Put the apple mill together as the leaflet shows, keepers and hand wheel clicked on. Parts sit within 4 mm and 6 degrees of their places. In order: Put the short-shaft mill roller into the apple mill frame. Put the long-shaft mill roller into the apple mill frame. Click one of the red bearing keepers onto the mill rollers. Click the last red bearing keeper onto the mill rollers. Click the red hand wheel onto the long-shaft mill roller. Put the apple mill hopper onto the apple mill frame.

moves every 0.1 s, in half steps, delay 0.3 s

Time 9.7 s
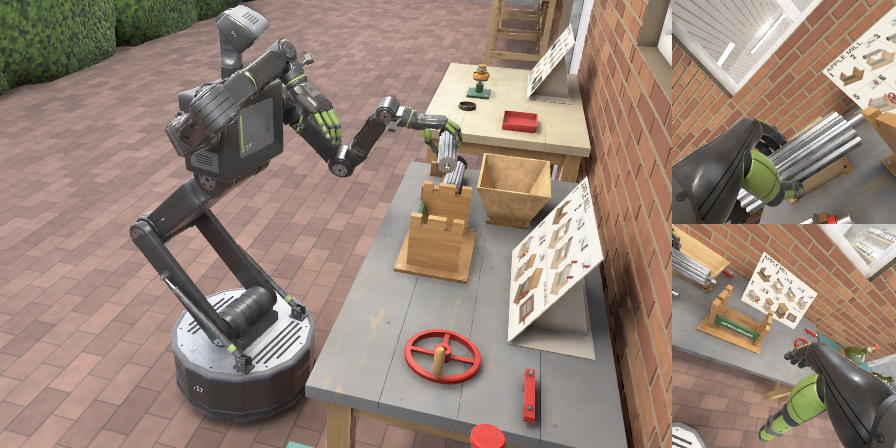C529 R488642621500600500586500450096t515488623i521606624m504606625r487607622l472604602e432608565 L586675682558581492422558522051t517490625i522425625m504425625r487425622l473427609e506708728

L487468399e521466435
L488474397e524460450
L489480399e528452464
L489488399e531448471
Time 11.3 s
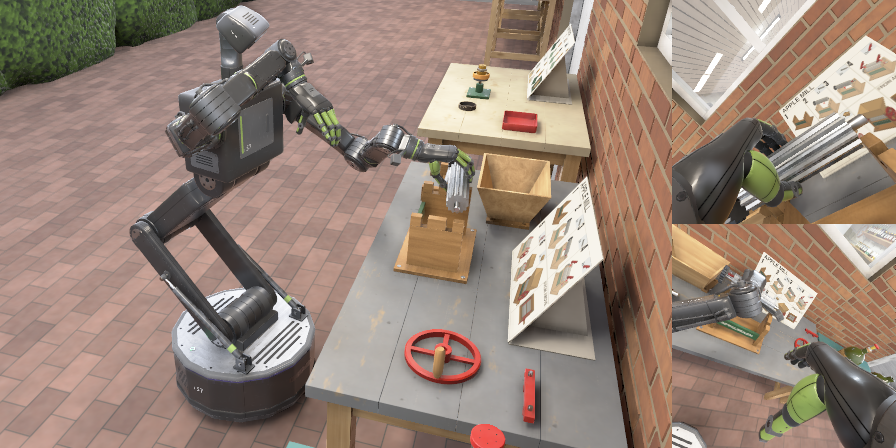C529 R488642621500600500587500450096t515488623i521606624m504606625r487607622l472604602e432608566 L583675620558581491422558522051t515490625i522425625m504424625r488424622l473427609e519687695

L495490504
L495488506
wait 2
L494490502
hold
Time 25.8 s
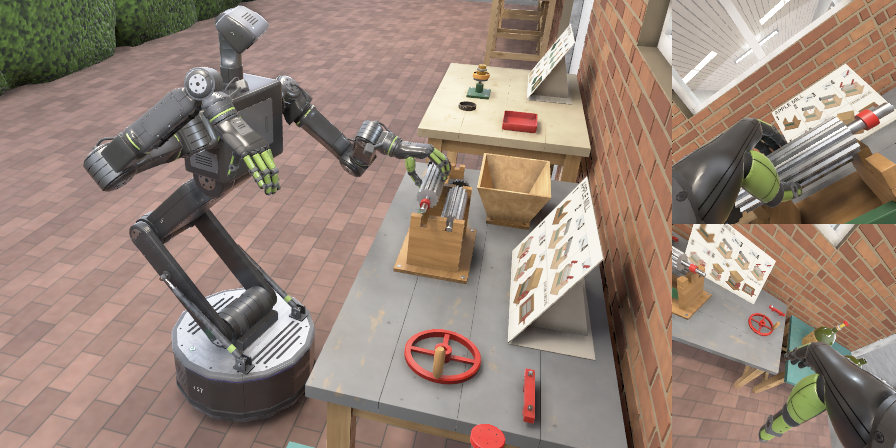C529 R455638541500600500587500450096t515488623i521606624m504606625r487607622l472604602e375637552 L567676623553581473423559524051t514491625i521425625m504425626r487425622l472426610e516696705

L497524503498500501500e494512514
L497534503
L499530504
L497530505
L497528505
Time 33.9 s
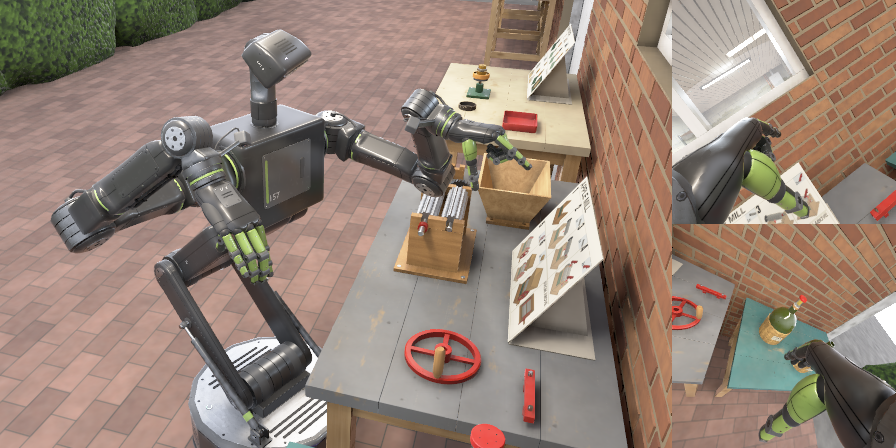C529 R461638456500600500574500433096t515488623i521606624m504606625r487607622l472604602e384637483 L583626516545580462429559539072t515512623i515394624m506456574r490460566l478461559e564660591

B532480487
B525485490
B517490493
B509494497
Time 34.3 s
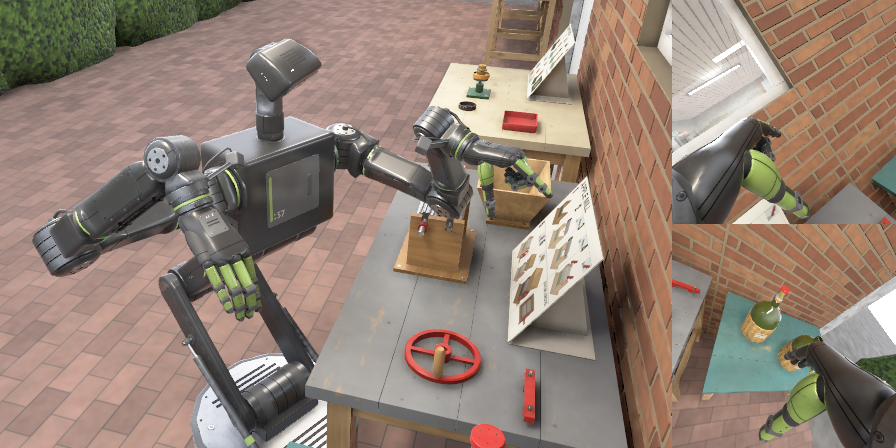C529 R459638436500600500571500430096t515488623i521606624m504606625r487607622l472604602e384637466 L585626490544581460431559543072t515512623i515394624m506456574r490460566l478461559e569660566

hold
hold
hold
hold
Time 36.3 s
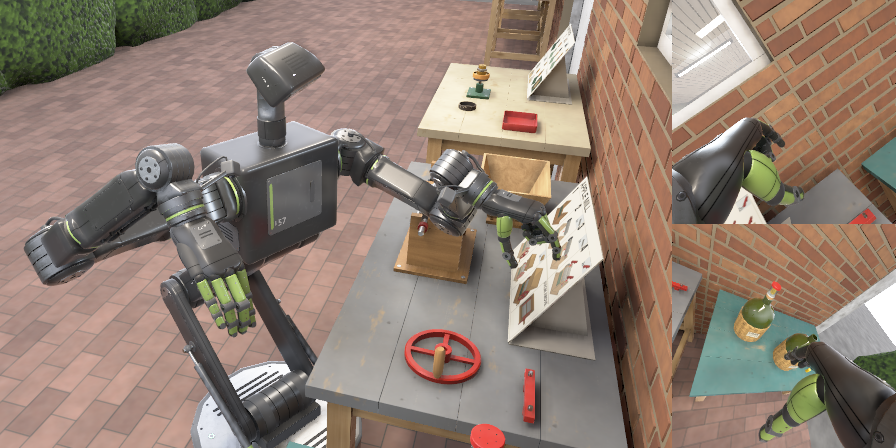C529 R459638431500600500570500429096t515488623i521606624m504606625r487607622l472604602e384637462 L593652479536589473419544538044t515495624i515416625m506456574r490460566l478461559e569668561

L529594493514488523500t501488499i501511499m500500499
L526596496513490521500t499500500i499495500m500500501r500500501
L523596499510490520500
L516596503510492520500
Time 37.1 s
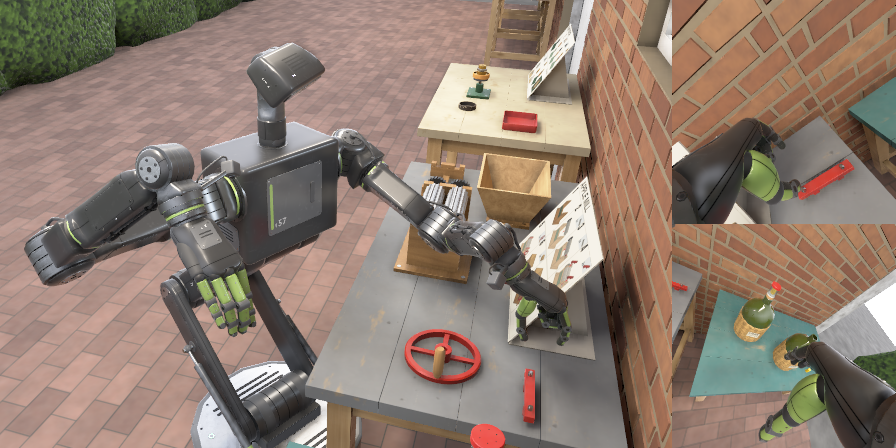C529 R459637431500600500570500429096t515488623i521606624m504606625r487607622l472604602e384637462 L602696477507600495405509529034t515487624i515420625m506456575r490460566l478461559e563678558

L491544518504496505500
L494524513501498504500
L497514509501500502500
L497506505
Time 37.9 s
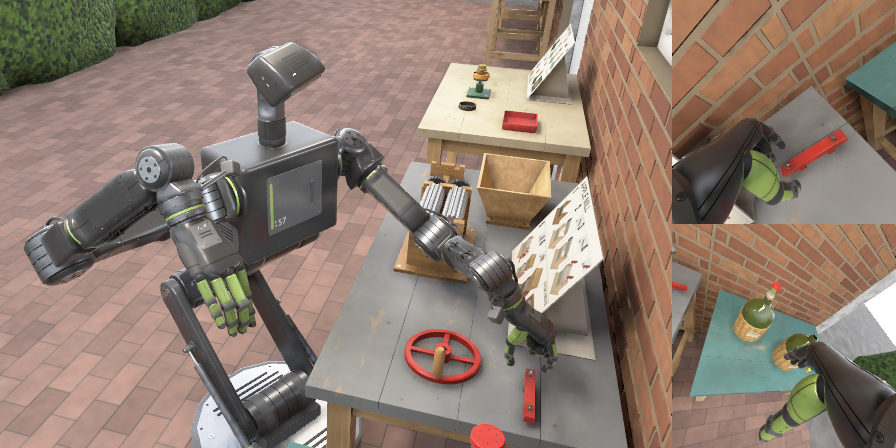C529 R459637431500600500570500429096t515488623i521606624m504606625r487607622l472604602e384637462 L600712481500600500404500526034t515487624i515420625m506456575r490460566l478461559e561684561

hold
L501504491t500494500i500505500
L503512478
L502516474i500505500
L503516476500502500500t500496500i500504500
L504518480t500496500i500504500
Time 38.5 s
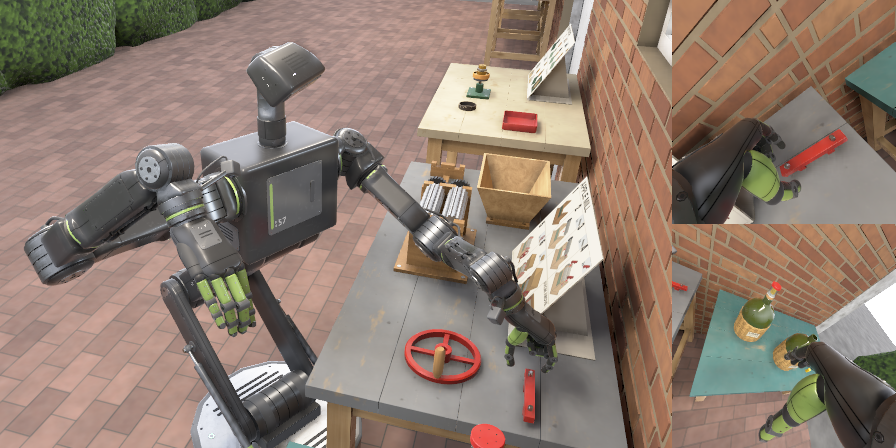C529 R459637431500600500570500429096t515488623i521606624m504606625r487607622l472604602e384637462 L600713480500600500404500526030t515484624i515422625m506456575r490460566l478461559e560683559

L501522483i500504500
L501526491t500496500i500504500
L499524498t500496500i500504500
L501520502t500496500i500504500
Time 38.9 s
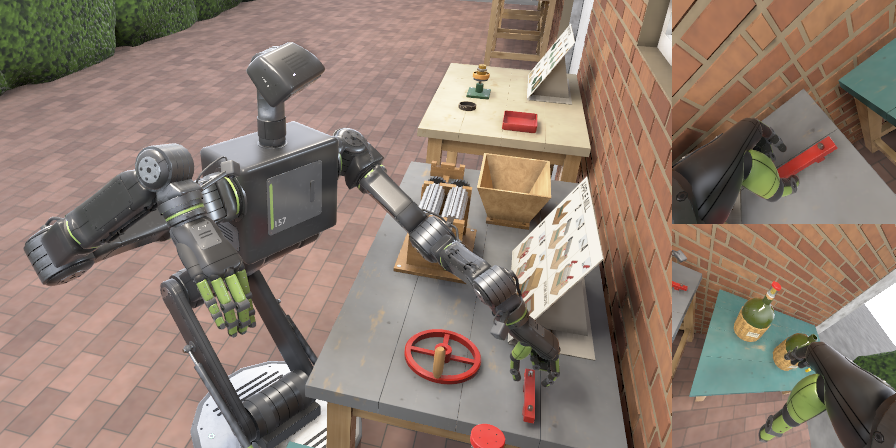C529 R459638431500600500570500429096t515488623i521606624m504606625r487607622l472604602e384637462 L601717474500600501404500527023t515479624i515427625m506456575r490460566l478461559e557681554

L501514504t500496500i500504500
L499506503t500496500i500504500
L501502502t500496500i500504500
L501498502t500496500i500504500
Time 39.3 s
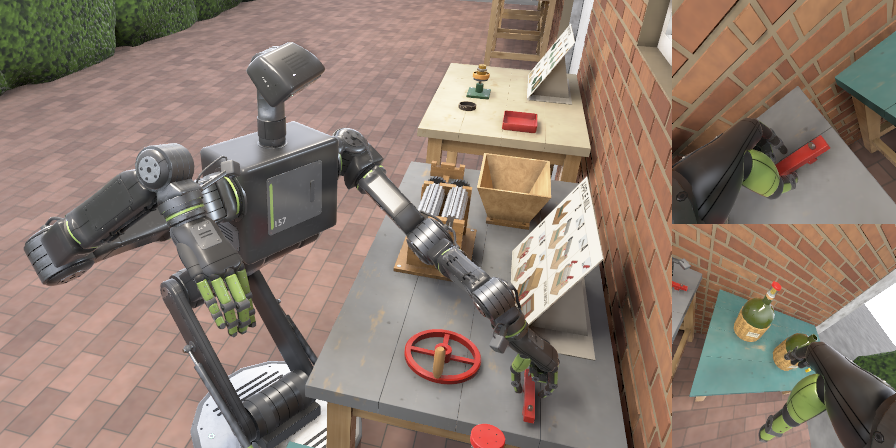C529 R459637431500600500570500429096t515488623i521606624m504606625r487607622l472604602e384637462 L601723473500600501404500527016t515475624i515431625m506456575r490460566l478461559e556683554

Lt500496500i500504500
Lt500496500i500504500
Lt499500500i501505500
Lt500493498i501506498m500500499r500500499
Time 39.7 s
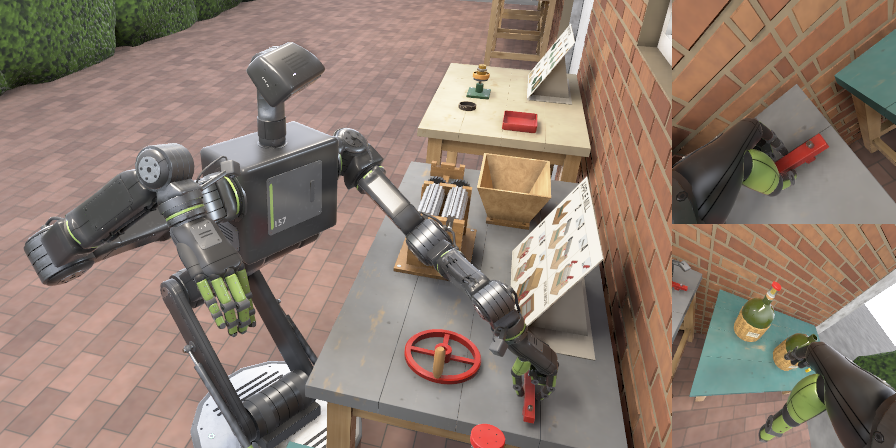C529 R459637431500600500570500429096t515488623i521606624m504606625r487607622l472604602e384637462 L601724473500600500404500527010t515471624i515435625m506456575r490460566l478461559e556683554

Lt501486495i502513495m500500497r500500497l501500497
Lt502478493i502518493
Lt502480493m500500497r500500497
Li503518493m500500497r500500497l501500498
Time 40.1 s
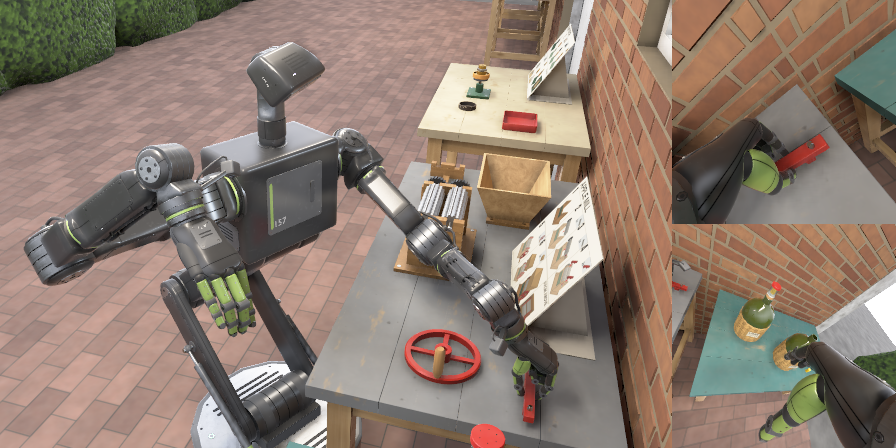C529 R459637431500600500570500429096t515488623i521606624m504606625r487607622l472604602e384637462 L601723473500600500404500527007t515469624i516438625m506456574r490460565l479461559e556683554

Lm500500497l501500498
Lm500500497r500500497l500500498
Lm500500497r500500497l500500498
hold
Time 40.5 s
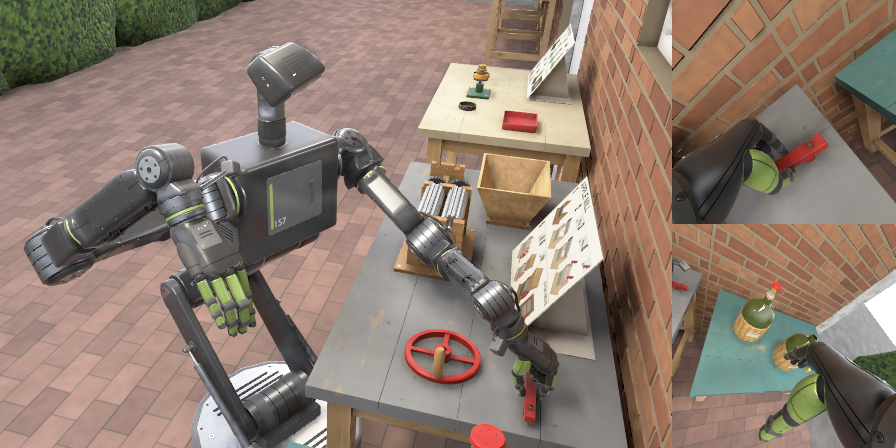C529 R459637431500600500570500429096t515488623i521606624m504606625r487607622l472604602e384637462 L601723473500600500404500527006t515468624i515438625m506456570r490460561l479461555e556683554

Lm500500497r500499497l500499498
hold
Lm500500497l500499498
hold
Lm500499498r500499499l500499499
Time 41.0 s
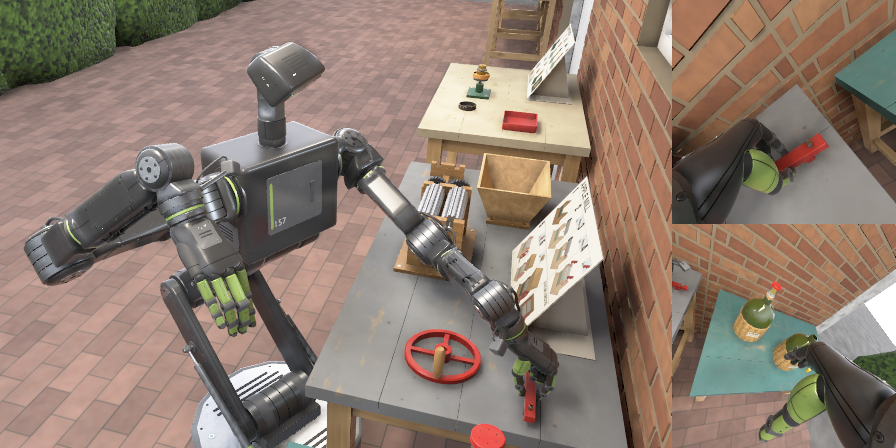C529 R459637431500600500570500429096t515488623i521606624m504606625r487607622l472604602e384637462 L601723473500600500404500527006t515468624i515438625m506456566r490459557l479460552e556683554

hold
L499482503500502500500
L499456503500508500500m500500499r499498499
L500430506498516501500
L502412512499526503500
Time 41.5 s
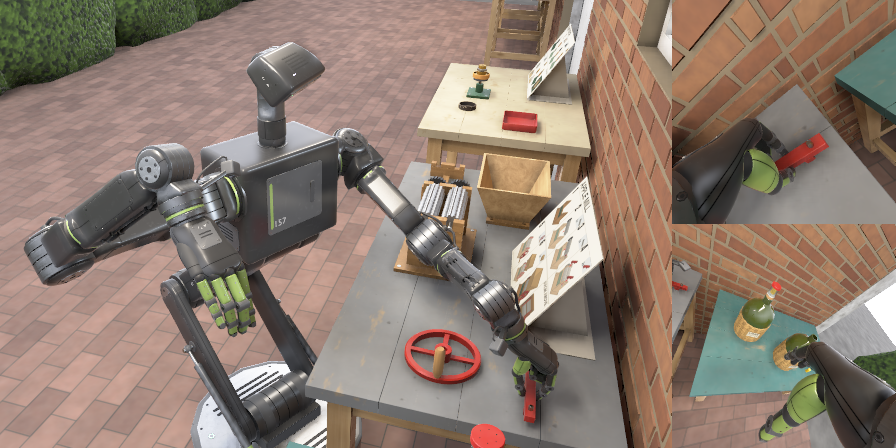C529 R459638431500600500570500429096t515488623i521606624m504606625r487607622l472604602e384637462 L601722473500600501404500528006t515468624i515438625m507455563r490458556l478459551e556683554

L504402520501532502500
L505398528501534502500e540466527
L508400537501534502500e539468532
L510404545498532501500e538470532
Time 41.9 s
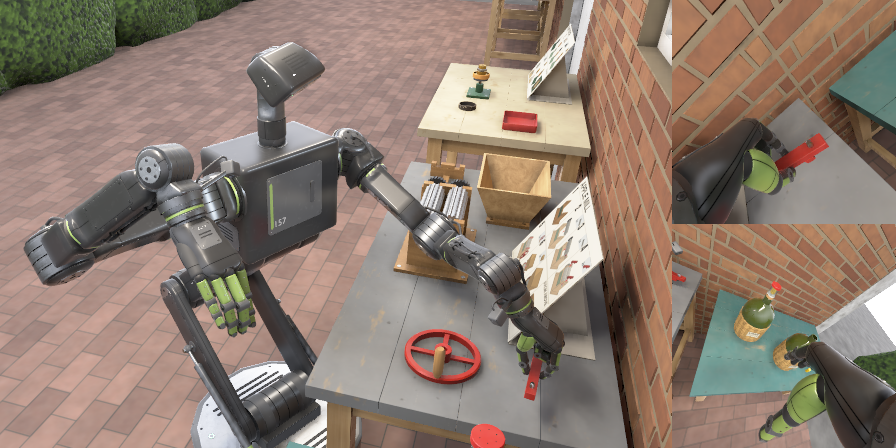C529 R459637431500600500570500429096t515488623i521606624m504606625r487607622l472604602e384637462 L601707474500600500409500541006t515468624i515438625m507455562r490457556l478459551e560680557

L511408553498532501500e536470535
L511412562501530502500
L513418567501530502500
L513426574499528503500
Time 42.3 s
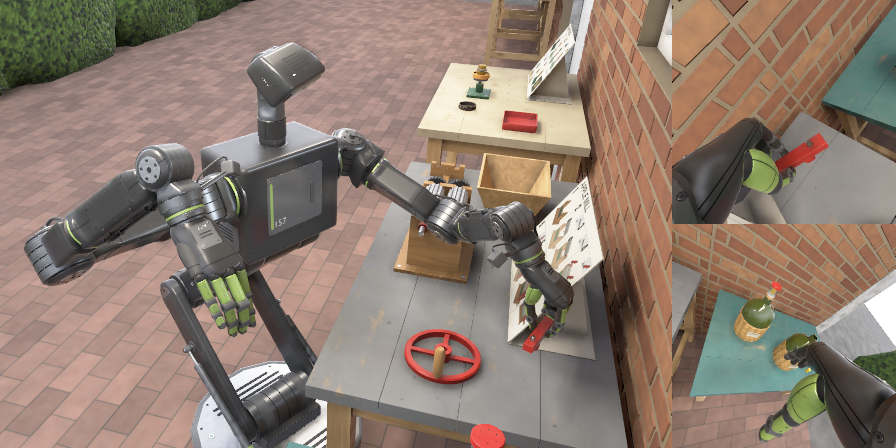C529 R459637431500600500570500429096t515488623i521606624m504606625r487607622l472604602e384637462 L603684484499600500424499565006t515468624i515438625m507455562r490457556l478459551e571672566

L513430580498526501500
L515438586500526500500
L514444590501526502500
L513450593501526502500e524476564
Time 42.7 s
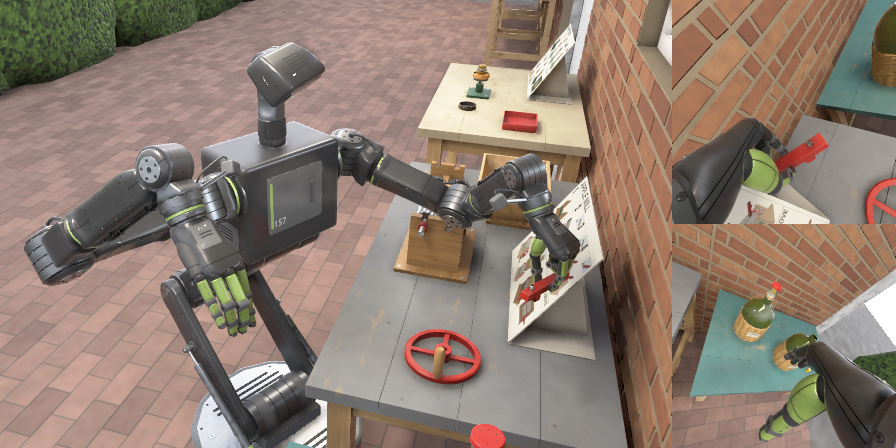C529 R459637431500600500570500429096t515488623i521606624m504606625r487607622l472604602e384637462 L606667500499600500440499580006t515468624i515438625m507455562r490457556l478459551e577667575

L510456598500524500500e527468586
L509462600500522500500e524464602
L507470603498522501500e516468602
L506476603499522503500e506474599
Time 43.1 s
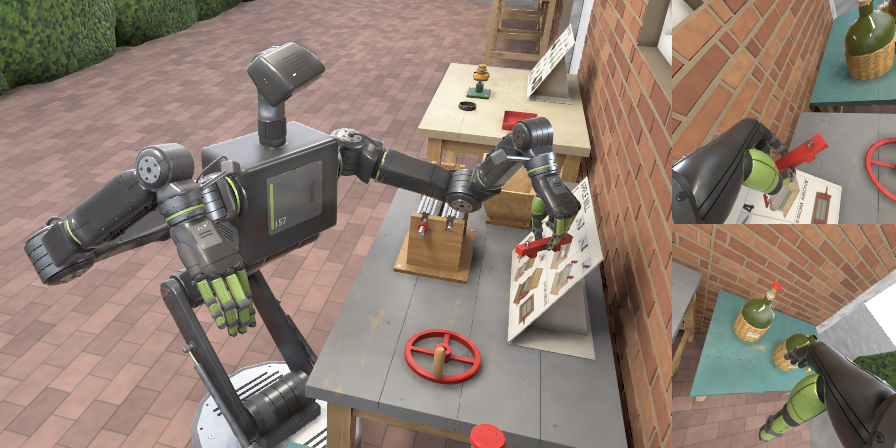C529 R459637431500600500570500429096t515488623i521606624m504606625r487607622l472604602e384637462 L609657517499600500455499589006t515468624i515438625m507455562r490457556l478459551e581664585

L504480604501520502500e498482593
L502484604500520500500e492482593
L497490604500520500500e485486593
L495494604501518502500
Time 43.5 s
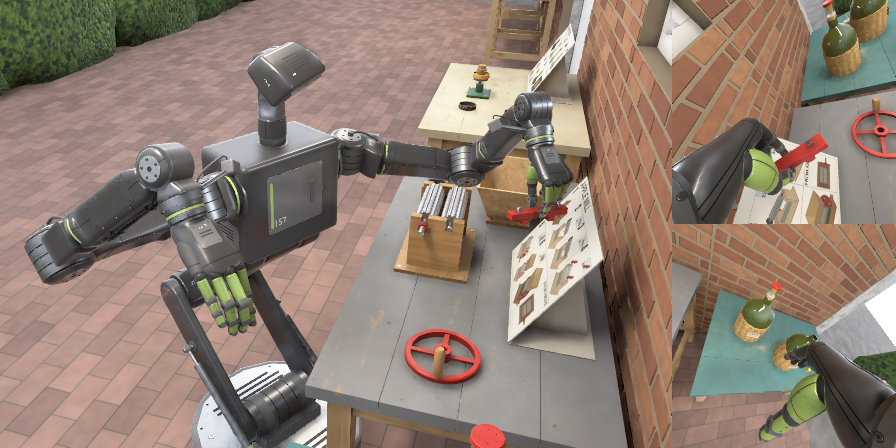C529 R459637431500600500570500429096t515488623i521606624m504606625r487607622l472604602e384637462 L610651542499600500472500596006t515468624i515438625m507455562r490457556l478459551e584656613

L494498605501518502500
L489500604500518500500
L487504603500516500500
L485506604500516500500
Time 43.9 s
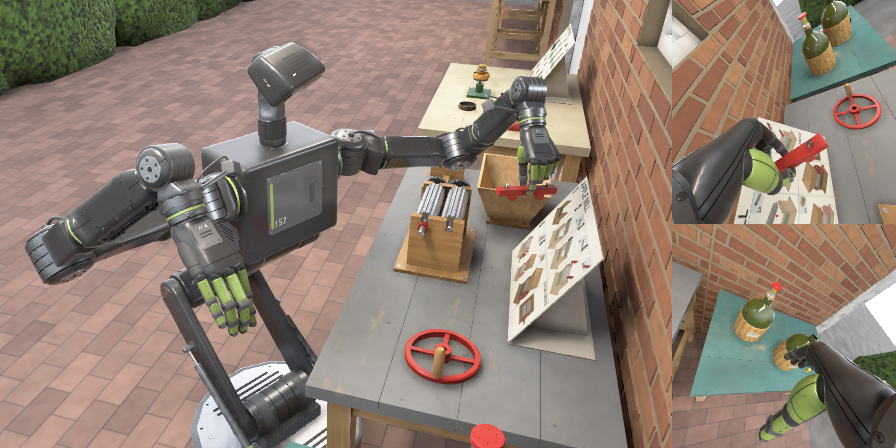C529 R459637431500600500570500429096t515488623i521606624m504606625r487607622l472604602e384637462 L609650565499600500487500599006t515468624i515438625m507455562r490457556l478459551e580654632

L483508598500516500500
L480508588502514499500e414408605
L476510583502512499500e406404587
L474514588498512501500
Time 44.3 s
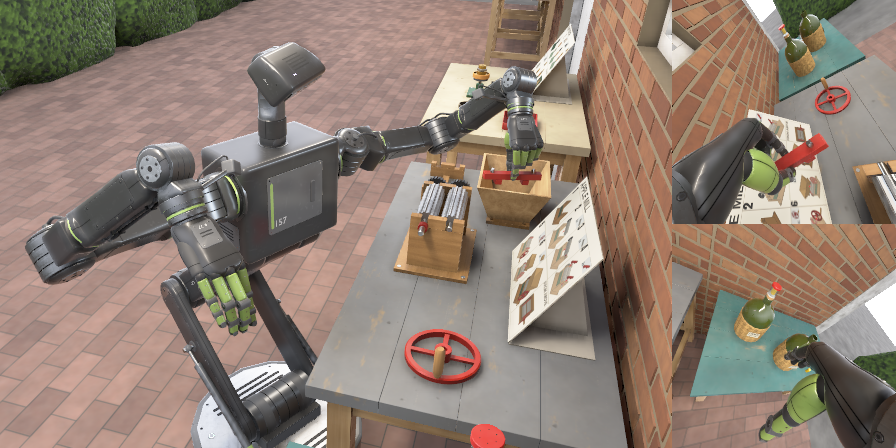C529 R459637431500600500570500429096t515488623i521606624m504606625r487607622l472604602e384637462 L607651585499600500498500600006t515468624i515438625m507455562r490457556l478459551e572652648

L471520593498512501500
L470522596500512500500
L467526593500512500500
L461530590502512499500
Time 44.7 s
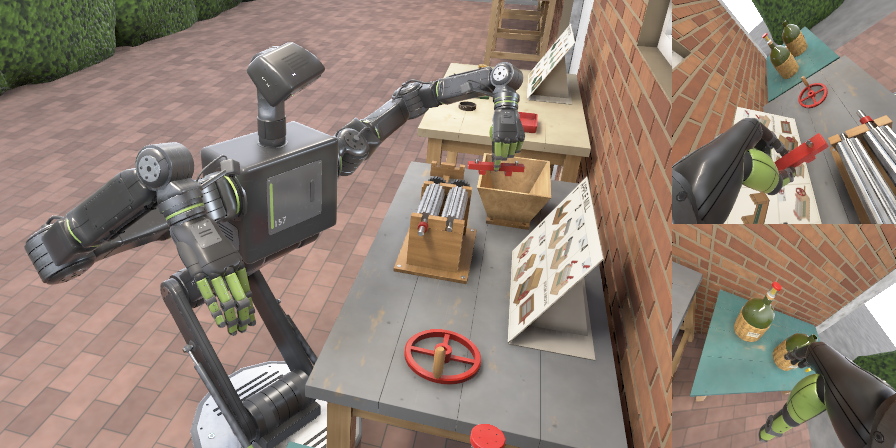C529 R459637431500600500570500429096t515488623i521606624m504606625r487607622l472604602e384637462 L600655608500600500509500600006t515468624i515438625m507455562r490457556l478459551e548632670

L458532587502512499500
L457536581502512499500
L457540575502512499500t503481494e441500519
L459542563501510502500
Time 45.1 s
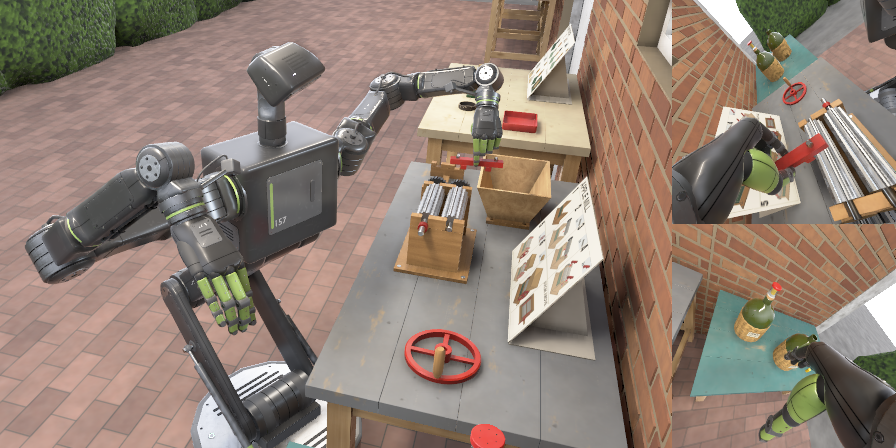C529 R459637431500600500570500429096t515488623i521606624m504606625r487607622l472604602e384637462 L592662628500600500518500598006t515468624i515438625m507455562r490457556l478459551e532630677

L465544549501508502500
L478544530
L490538514502504499500
L497526503
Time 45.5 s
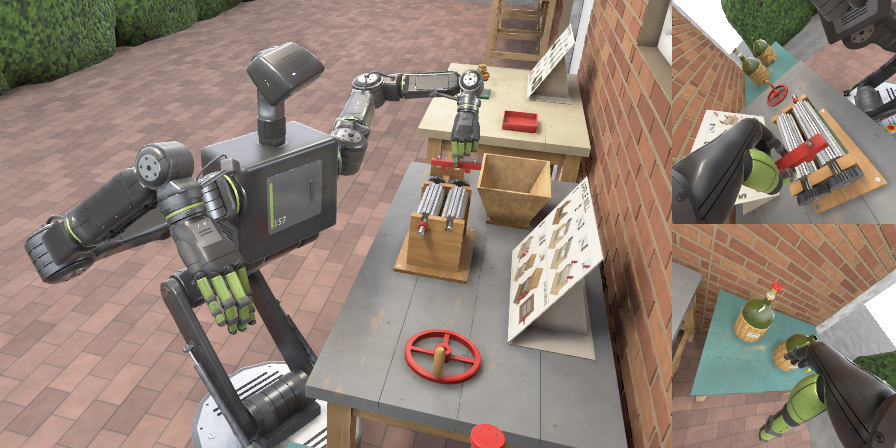C529 R459637431500600500570500429096t515488623i521606624m504606625r487607622l472604602e384637462 L583671643500600499526501597006t516468624i515439625m507455562r490457556l478459551e521632681

L500514500
L502506499
L501502497
hold
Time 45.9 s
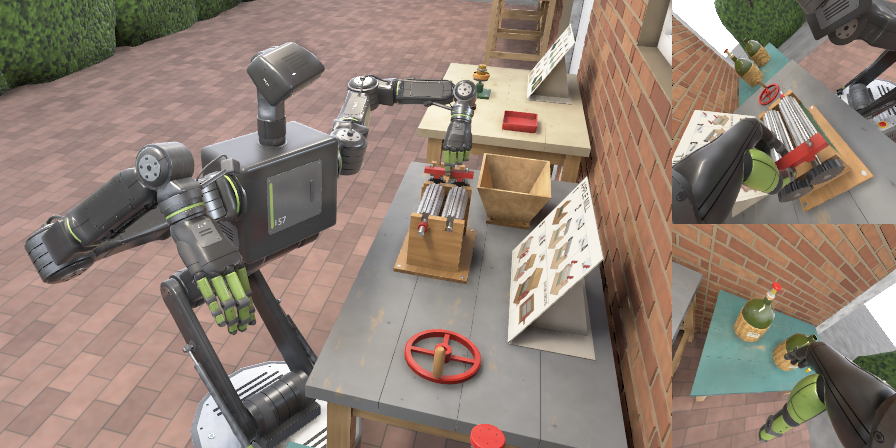C529 R459637431500600500570500429096t515488623i521606624m504606625r487607622l472604602e384637462 L581678645501600500528500596006t516468624i515439625m507455562r490457556l478459551e519633681

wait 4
L501500496
hold
hold
L501498497
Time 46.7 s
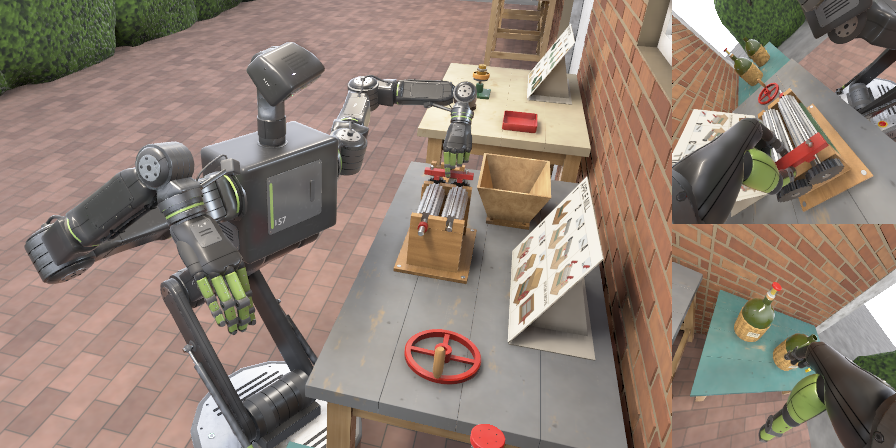C529 R459637431500600500570500429096t515488623i521606624m504606625r487607622l472604602e384637462 L581679645501600500527500596006t516468624i515439625m507455562r490457556l478459551e519634681

hold
L501500497
L504506501500502500500
L507514502500504500500
L507518502
L504514499
L501510497
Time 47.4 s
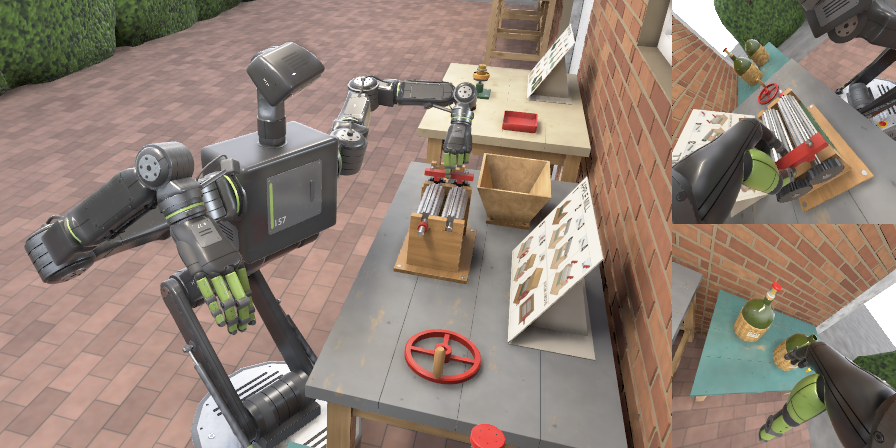C529 R459637431500600500570500429096t515488623i521606624m504606625r487607622l472604602e384637462 L581680645501600500528500596006t516468624i515439625m507455562r490457556l478459551e520634681

L499506498
L497506499
L497506499
L496506499
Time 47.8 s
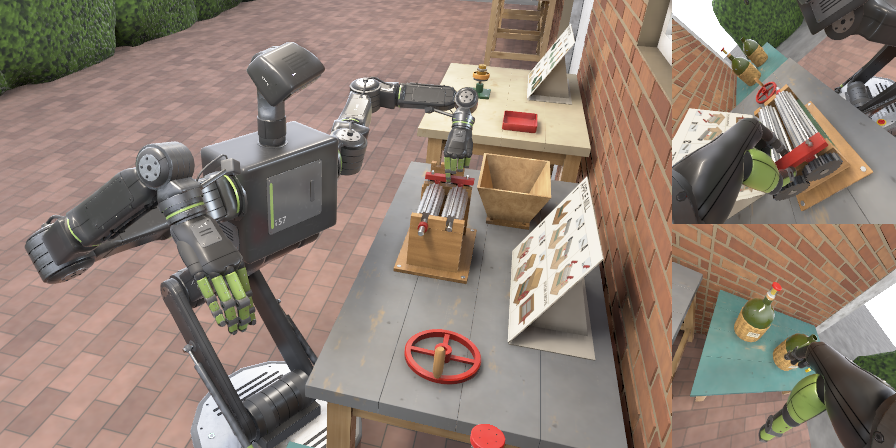C529 R459637431500600500570500429096t515488623i521606624m504606625r487607622l472604602e384637462 L582683645501600500529500596006t516468624i515439625m507455562r490457556l478459551e520635681

L494506500
L492508502
L494506502
L494500500
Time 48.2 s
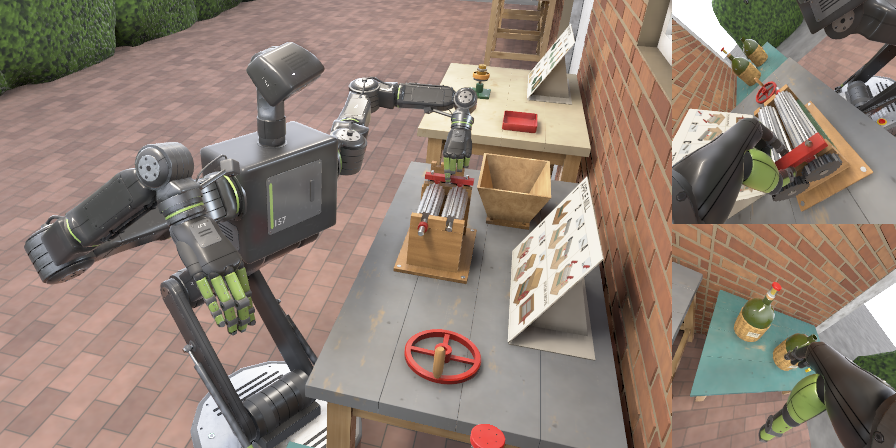C529 R459637431500600500570500429096t515488623i521606624m504606625r487607622l472604602e384637462 L581683645501600500529500596006t515468624i515439625m507455562r490457556l478459551e519635682

L494500500
L496500499
L497502499
L497502499
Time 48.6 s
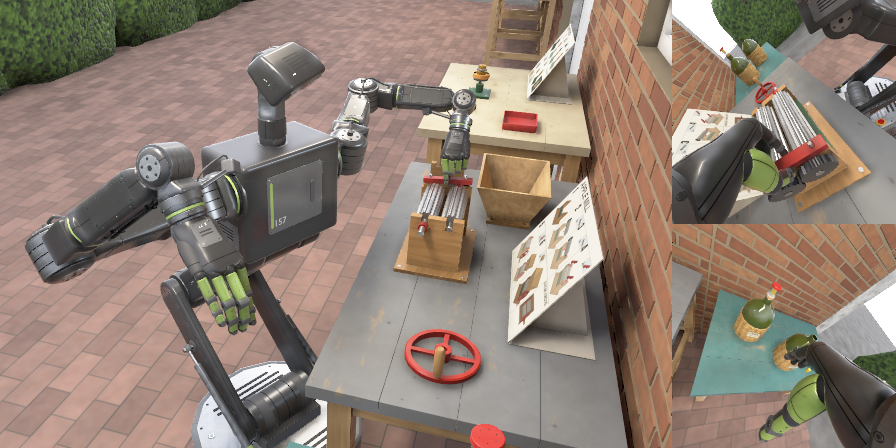C529 R459637431500600500570500429096t515488623i521606624m504606625r487607622l472604602e384637462 L581684645501600500529500596006t515468624i515439625m507455562r490457556l478459551e518635682

hold
L497500499
hold
Lt504478492i504521492
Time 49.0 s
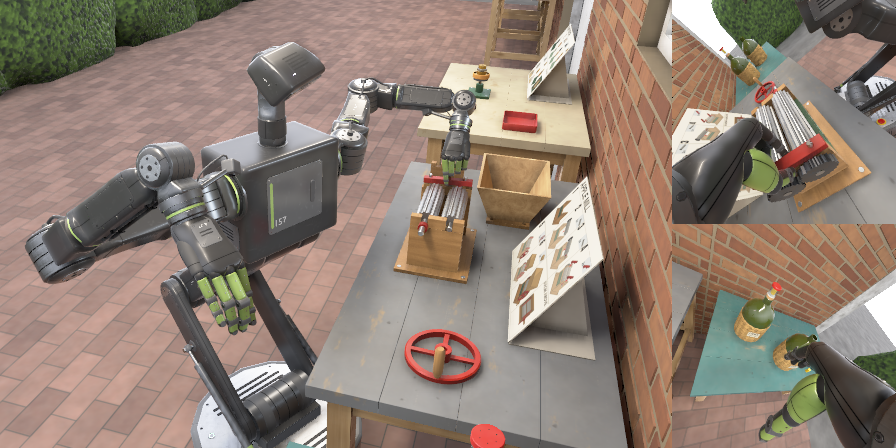C529 R459637431500600500570500429096t515488623i521606624m504606625r487607622l472604602e384637462 L581685645501600500529500596006t515468624i515439625m507455562r490457556l478459551e519635682

L499500498t505467485i506531485m500500501r500500501
Lt505464482i507534482
L500500500t505463482i507535482
L499500498r500500499
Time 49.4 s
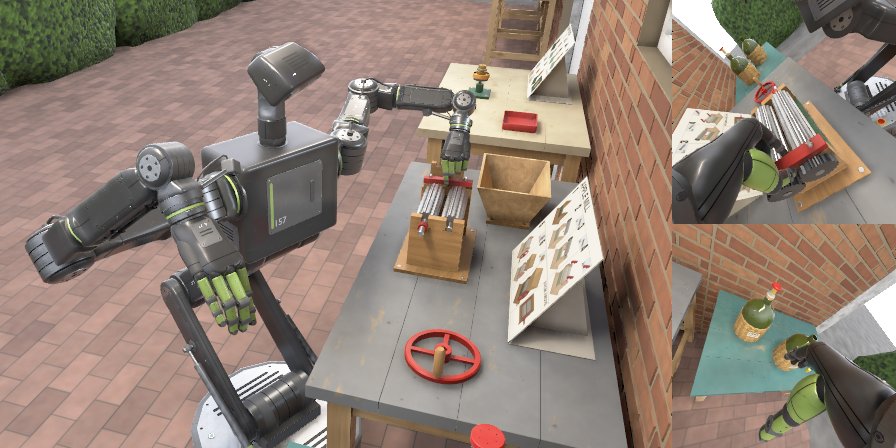C529 R459637431500600500570500429096t515488623i521606624m504606625r487607622l472604602e384637462 L581685645501600500529500596006t515468624i516439625m507455562r490457556l478459551e519635682

hold
hold
hold
L499502498501500502500
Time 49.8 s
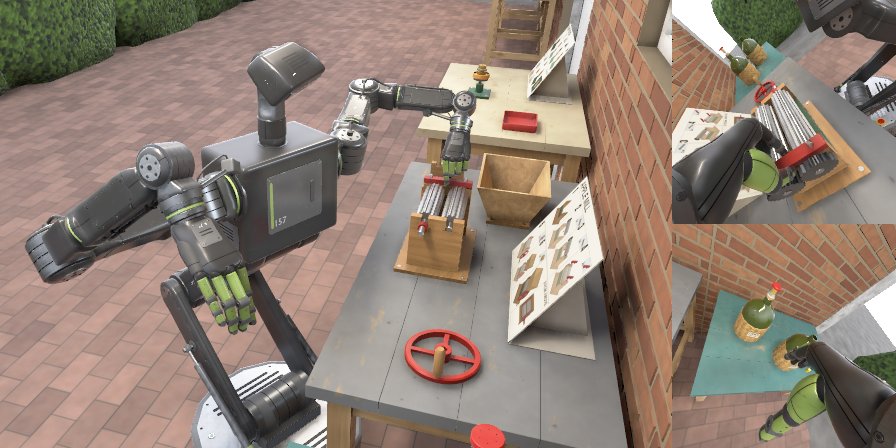C529 R459637431500600500570500429096t515488623i521606624m504606625r487607622l472604602e384637462 L581685645501600500529500596005t515467624i515439625m507455563r490457556l478459551e519635682

L501506497501498504500
L503510497501498504500
L504514499
L504518499501500502500
L504522499
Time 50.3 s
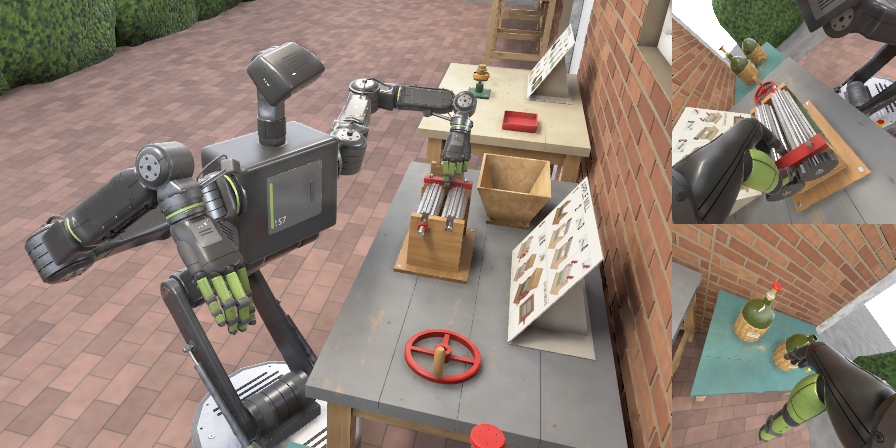C529 R459637431500600500570500429096t515488623i521606624m504606625r487607622l472604602e384637462 L581686645500600500528500596005t515467624i515439625m507455563r490457556l478459551e520635682

L502526499
L501530497
L504500501500500500500
L504500501501500502500
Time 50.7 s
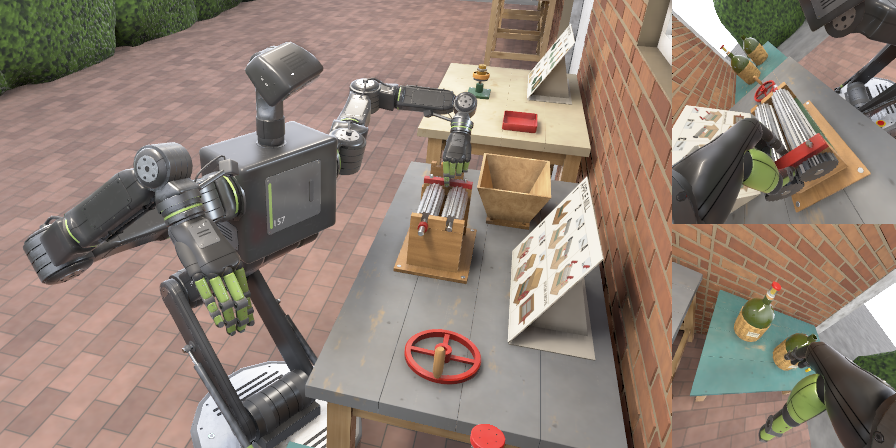C529 R458637431500600500570500429096t515488623i521606624m504606625r487607622l472604602e384637462 L581686645499600500528500596005t515467624i516439625m507455563r490457556l478459551e521636682

L504504499
hold
hold
hold
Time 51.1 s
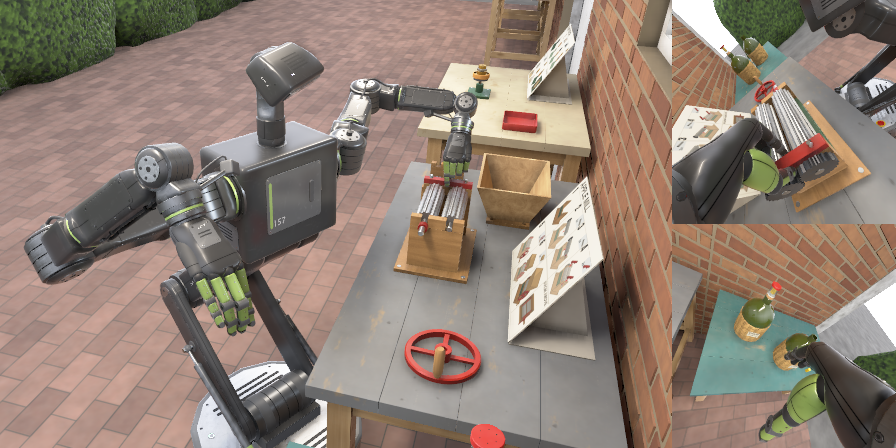C529 R459637431500600500570500429096t515488623i521606624m504606625r487607622l472604602e384637462 L581686645498600500528501596005t515467624i516439625m507455563r490457556l478459551e520636681

L501498497
L501492497
L501492497
hold
L501492497502500499500
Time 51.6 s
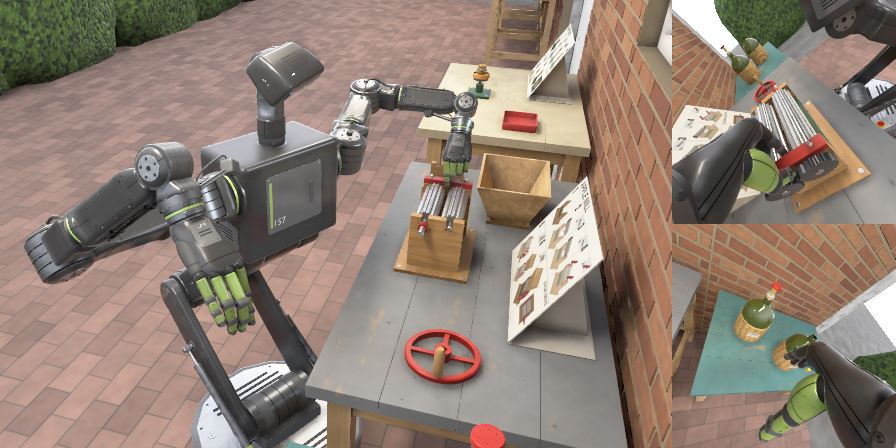C529 R459637431500600500570500429096t515488623i521606624m504606625r487607622l472604602e384637462 L581686645498600500528501596006t515468624i516440625m507455563r490457556l478459551e520635682

hold
Lt504463482i507535481m500500499
L501492497500500500500
L501494497t502471488i505527487
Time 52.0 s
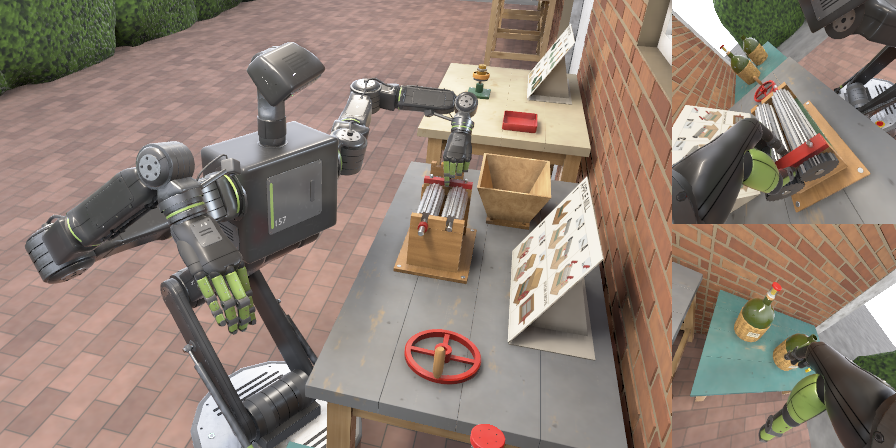C529 R459637431500600500570500429096t515488623i521606624m504606625r487607622l472604602e384637462 L581686645498600500528500596006t515468624i516439625m507455563r490457556l478459551e520635682

L501496497t500490497i501510497m500500501
L501498497t500501500i499499500m500500501
Lt500503500i499497500
Lt500504500i500495500
Lt500509500i500490500m500502503r500502504l500500503
Li500492500m500502505r500501504l500501503
Lt500504500i500496500m500501509r500502507l501502506
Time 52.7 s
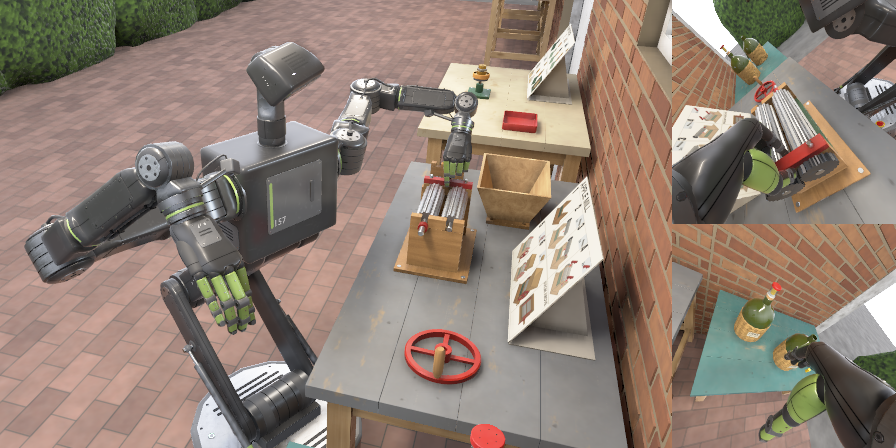C529 R459637431500600500570500429096t515488623i521606624m504606625r487607622l472604602e384637462 L581686645499600500528500596010t515471625i515437625m507455563r490457556l478459551e521635681

Lm500500506r500500504l501501504
Lm500499505r500500503l500500503
L498500501r500500502l500500502
Lm499500502r500500502
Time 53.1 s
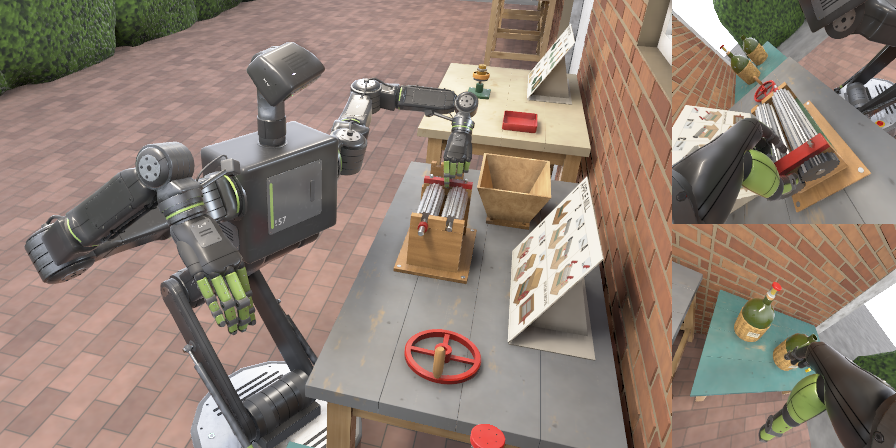C529 R459637431500600500570500429096t515488623i521606624m504606625r487607622l472604602e384637462 L582686645498600500528500596020t515478625i515429625m507457570r490459562l478460556e521635681

hold
Lm500500501r500500501l501500501
Lr500501501
L501484497t500510500i500490500
